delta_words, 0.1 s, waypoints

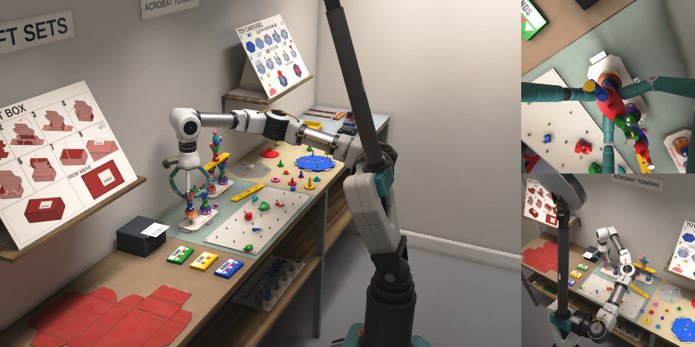R -238 920 1820, 0 100 0, -6 0 100, 25, tips 0 -18 166, 17 10 167, -16 10 166. Camera 1002, 0 40 91, 100 0 0

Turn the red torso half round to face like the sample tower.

R right 1 down 10 near 1 tipaway 0 close 15t500505498i490494495m509497496
